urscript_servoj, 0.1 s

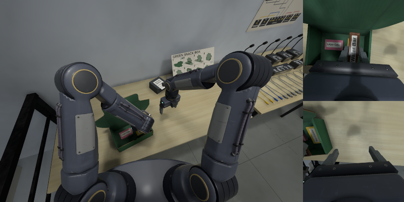R joints -12 38 -4 102 -24 45 3, 466 -152 163, 0 0 -100, 40 -92 0, 97. L joints -26 51 13 123 -93 51 142, 399 45 121, 46 20 -87, 40 -92 0, 33. Torso joints 570. Base. Head -5 52. Camera 48 -7 797, 61 -5 -79, -9 -100 0
servoj([-0.2042, 0.6662, -0.0720, 1.7813, -0.4254, 0.7906, 0.0489]) # right
rq_move(30) # right
servoj([-0.4519, 0.8925, 0.2282, 2.1539, -1.6254, 0.8965, 2.4766]) # left
rq_move(179) # left
set_torso([0.570])
set_base([0.000, 0.000, 0.0000])
set_head([-0.0862, 0.9067])

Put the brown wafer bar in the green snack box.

servoj([-0.4458, 0.9089, 0.2189, 2.1472, -1.6463, 0.8907, 2.4877]) # left
rq_move(198) # left
set_base([0.000, 0.000, 0.0002])
